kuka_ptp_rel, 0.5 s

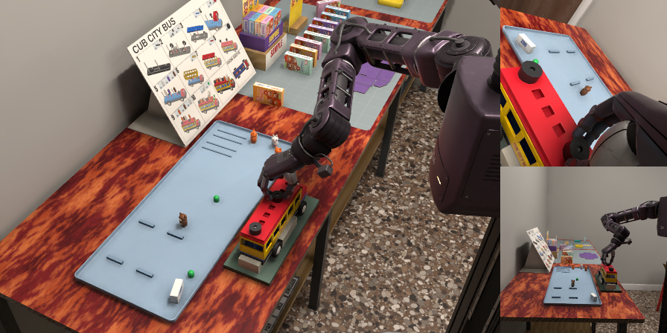R joints 65 55 -99 136 22 -78 90, 397 -133 120, 0 0 -100, 100 3 0, 19, tips 12 23 104, 20 54 105, 5 55 106, -8 36 47, -18 35 43. Torso joints 709. Base. Camera 370 767 987, 7 -75 -66, -100 -10 0

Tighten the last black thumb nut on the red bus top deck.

PTP_REL {A1 0.03, A2 -0.05, A3 -0.01, A4 -0.04, A5 0.03, A6 -0.01, A7 0.00}
GRIP(26.6)
SET_thumb({thumb_x -0.4, thumb_y -15.8, thumb_z 3.1})
SET_index({index_x 1.3, index_y 9.4, index_z 1.9})
SET_middle({middle_x 0.1, middle_y 11.3, middle_z 2.9})
